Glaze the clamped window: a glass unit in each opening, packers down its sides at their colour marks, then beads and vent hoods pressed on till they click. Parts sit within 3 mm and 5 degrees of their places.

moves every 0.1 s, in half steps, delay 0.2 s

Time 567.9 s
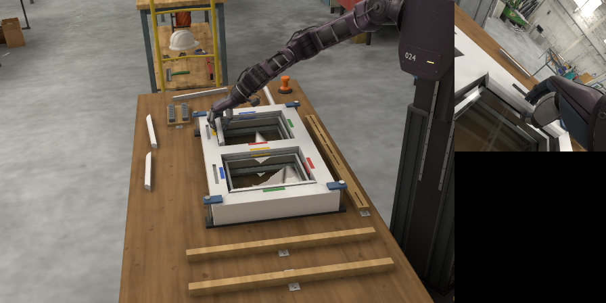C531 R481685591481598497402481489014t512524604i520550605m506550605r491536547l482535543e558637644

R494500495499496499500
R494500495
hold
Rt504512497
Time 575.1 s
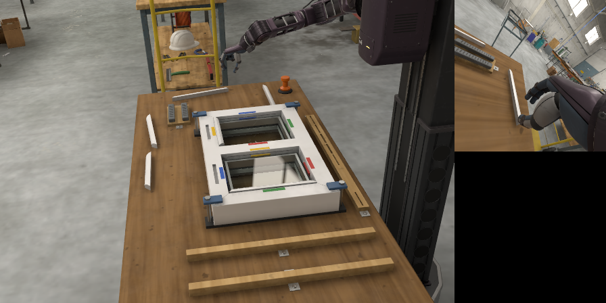C531 R494675693482598506407481532028t513519604i520560606m505560605r491534555l482533550e585625711

R614500462500456500500e486294519
R620508462497456497500t500501500
R614528468497460497500
R601550477497464497500
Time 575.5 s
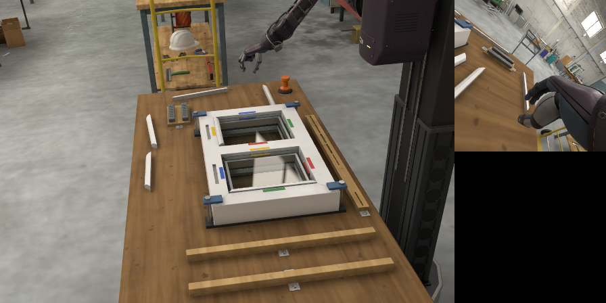C531 R515675687480598502402480505028t513519605i520560606m505559605r491534555l482533550e586591716

R567570485499476499500
R531576492
R507568495501498499500
R500556497
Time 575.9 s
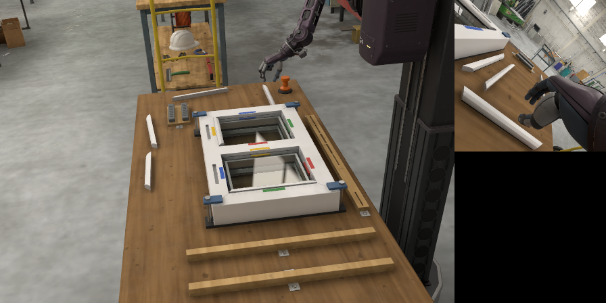C531 R530687684480598498403480488027t513519605i520560606m505559605r491534555l482533550e589595716

R499532499
R499512499500500500500
R500500497
hold
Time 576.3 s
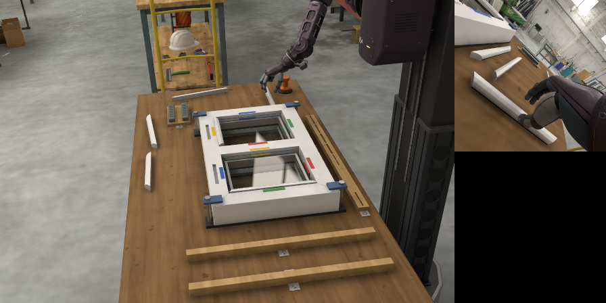C531 R530695684481598498403481488027t513519604i520560606m505559605r491534555l482533550e589603716

hold
hold
hold
R499498499
R497498497
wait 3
R497520497
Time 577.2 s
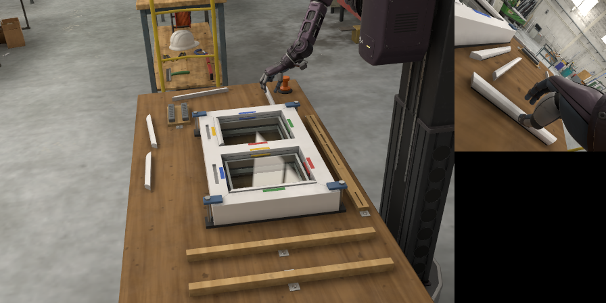C531 R529695684481598498403481488027t513519605i520560606m505559605r491534555l482533550e589603716

R496538496
R497544497
R499534499
R500520497
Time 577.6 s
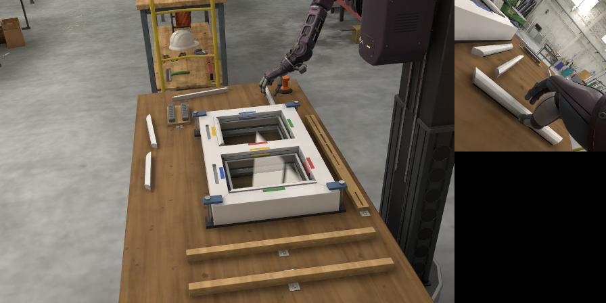C531 R529700683481598497403481488027t513519604i520560606m505559605r491534555l482533550e590609716

hold
Rt500504500i500494499m500495500
hold
Ri500495500m500495500
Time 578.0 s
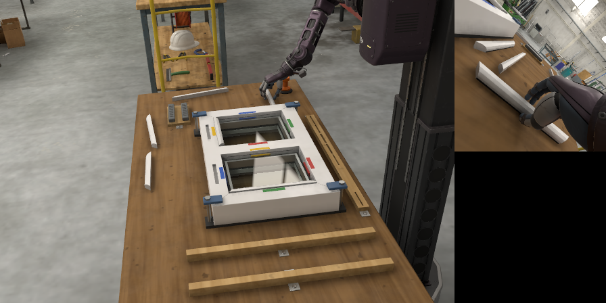C531 R529702683481598498403481488025t512521604i520558605m505558605r491534555l482533550e590611716

Rt501503500i500496500m500495500
Rt500503500i500496500m500495500
Rt500498500i500495500m500497500
Rt501501500i500499500m500499499
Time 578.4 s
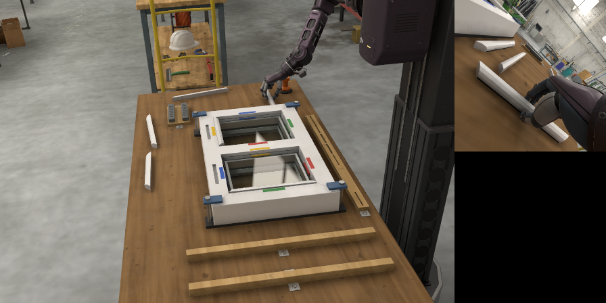C531 R529702683481598498403481488016t512524604i520552605m505552606r491534555l482533550e590611716

Rt501506499i499498499m500497498r500500499l500500499
Rt501510498i499497498m500496498r500500498l501500498
Rt501511497i499496498m500495498
Rt501511497i499495499r500500498l501500498
Rm499494498r500500498l501500498
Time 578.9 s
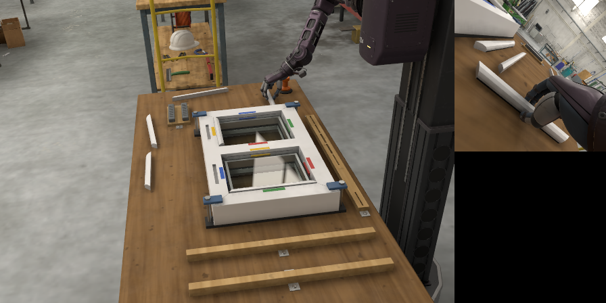C531 R529702683481598498403481488014t512525604i520551605m506551605r491534554l482533549e590611716

Rr500500498
Rr500500498l500500498
hold
R499500499r500500498l500500498
R499484499
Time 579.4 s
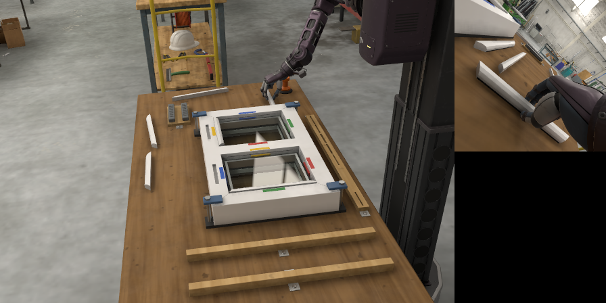C531 R529702683481598498403481488014t512525604i519551605m505551605r492534551l482533546e590611716

R499464499r500501498l500501498
R499434499
R500414497
R500402497m500495498r500501499l500501499
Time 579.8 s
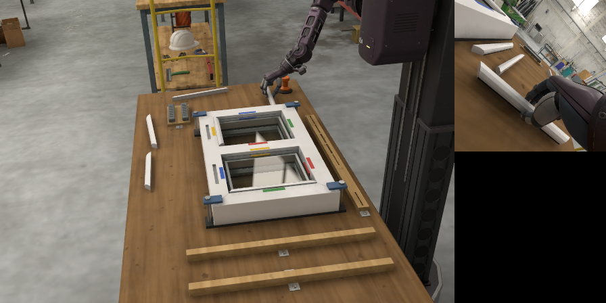C531 R529694684481598498403481488014t512525604i519551605m505551605r492535548l482534543e590605716

R500402497
R500418497
R500442497
R500470497
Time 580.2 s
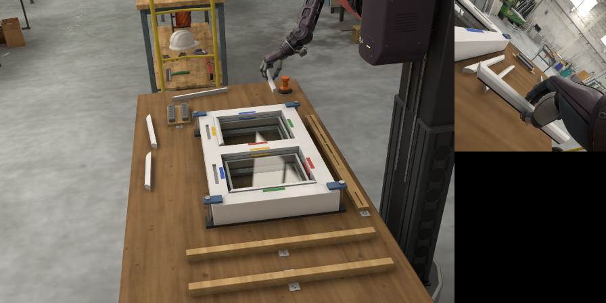C531 R529676683481598498403481488014t512525604i519551605m505551605r492536548l482535543e588585715

R499488499
hold
hold
R500500497
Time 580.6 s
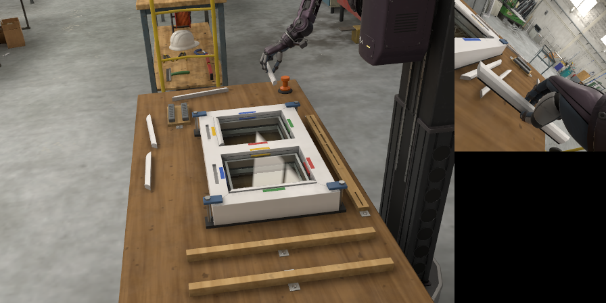C531 R529674684481598498403481488014t512525604i519551605m505551605r492536548l482535543e588581715

hold
hold
R501500496
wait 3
B504500500
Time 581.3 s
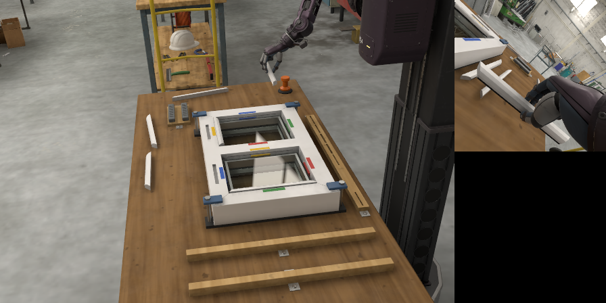C531 R529674683481598498403481488014t512525604i519551605m505551605r492536548l482535543e588581715

B515500500
B530500500
B545500500
B555500500
R493502496 B560500500
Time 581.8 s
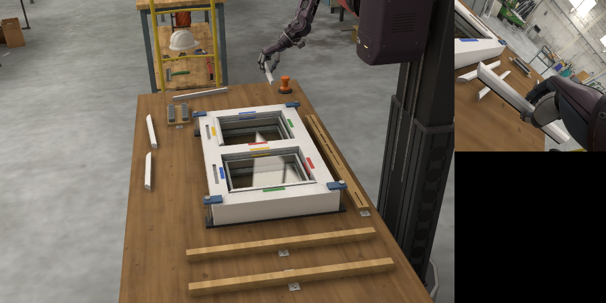C531 R519674682481598498403480488014t512525604i519551605m505551605r492536548l482535543e578581713

B558500500
B551500500
B539500500
B524500500
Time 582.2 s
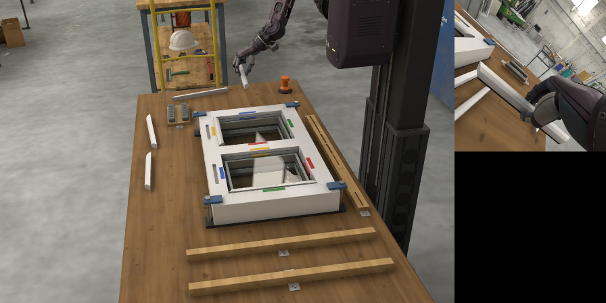C531 R494674679481598498402481488014t512525604i519551605m505551605r492536548l482535543e555581710

hold
hold
Rt500510497i500495498r500501499
hold
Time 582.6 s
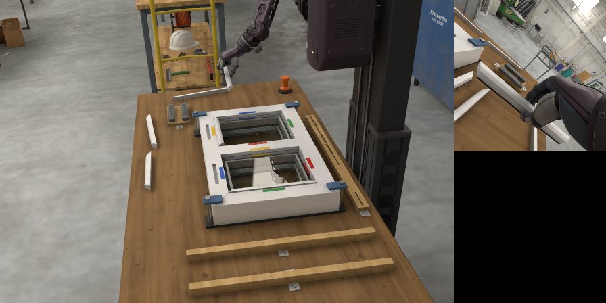C531 R489674678481598498403481488014t512525604i519551605m505551605r492536548l482535543e549581710

hold
hold
hold
hold
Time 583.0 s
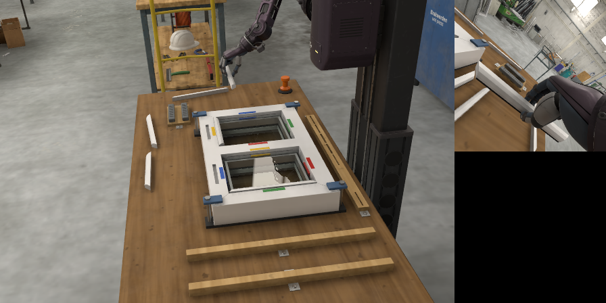C531 R489674678481598498403481488014t512525604i520551605m505551605r492537547l482535543e549581710

R509498468500486500500
R516498437500472500500
R525500405500456500500
R531500386500448500500
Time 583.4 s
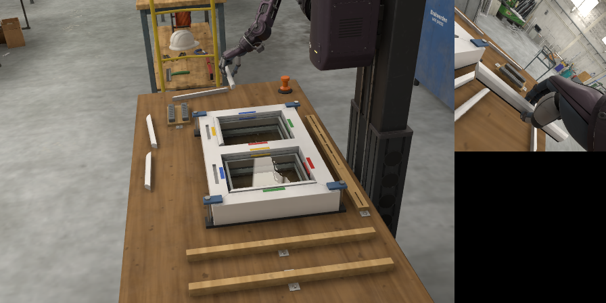C531 R491674673481598496404481480014t512525604i520551605m505551605r492537547l482535543e548582710

R534500375500442500500
R534498375500442500500
R526498398500454500500
R518500428500468500500
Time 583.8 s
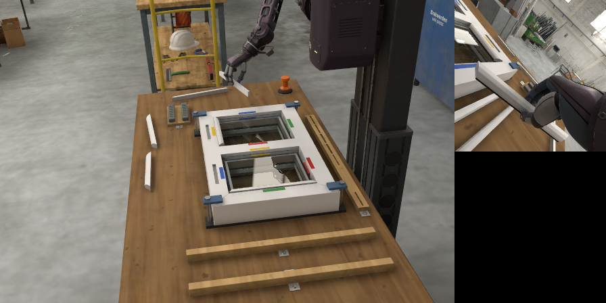C531 R498674650484598490418481446014t512525604i520551605m505551605r492537547l482535543e546590711

R514500443499474499500
R512500447500476500500
R514500445500476500500
R519500431500468500500e539620489
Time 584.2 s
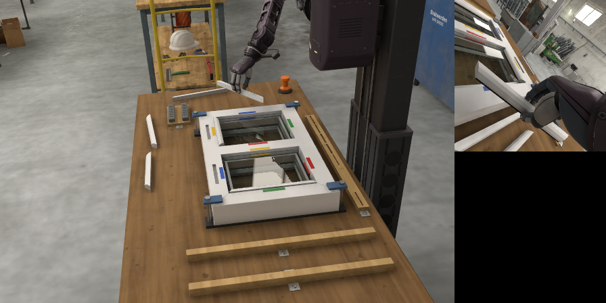C531 R501674639487598487429481432014t512525604i520551605m505551605r492537547l482535542e548601711

R522498412499460501500
R526500398500452500500
R529500386500448500500
R532500376500442500500
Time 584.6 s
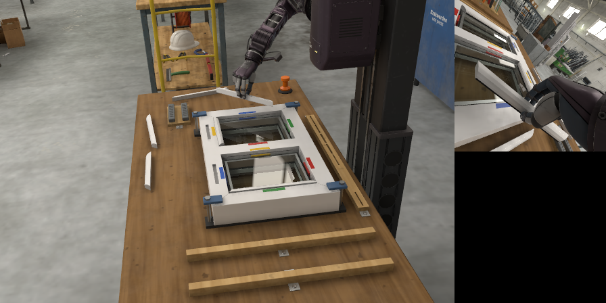C531 R505674622490598484449481416014t512525604i520551605m505551605r492537547l482535542e551625707

R533498372500440500500
R534500375500440500500
R531504378500442500500
R528512394500450500500t502511497
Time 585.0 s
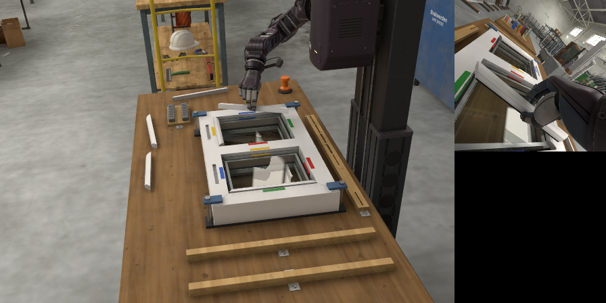C531 R511674601496598482481481404014t512525604i520551605m505551605r492537547l482535542e537646690

R520524427499468499500
R512528460499484499500
R505520486500494500500
hold
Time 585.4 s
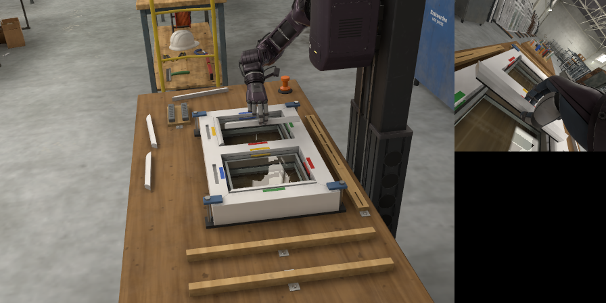C531 R516678582502598481511481402014t512525604i520551605m505551605r492537547l482535542e528654675

hold
hold
R495506479501500496500
R488514462502498491500
